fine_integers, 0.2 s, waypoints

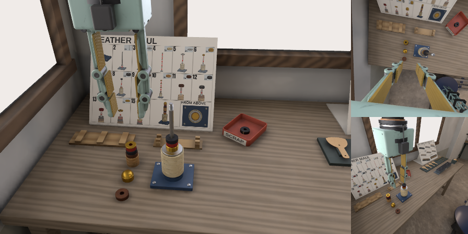R 601 777 261, 0 -1 -100, -1 -100 1, 50. Camera 113 623 562, 83 9 -56, 10 -100 -2
60129,77692,26066,31318,-109,-8,5035

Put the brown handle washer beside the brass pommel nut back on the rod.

58739,80027,21513,31421,-87,-15,5035
